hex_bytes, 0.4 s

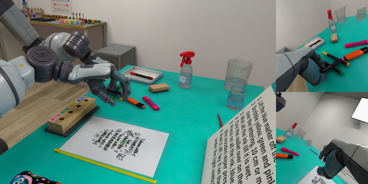R -54 329 654, 57 82 4, 82 -57 7, 30, tips 21 33 153, 34 83 155, 10 84 155. L -124 429 939, 11 99 -7, -65 1 -76, 17, tips 22 -39 153, 34 -77 154, 9 -76 153. Base. Camera 450, 2 43 90, 100 -4 0

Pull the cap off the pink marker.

800800800800800800BFB8008008008008008008008008008008007EA800800800EB88017CA8008018448017FB8417FE800800800
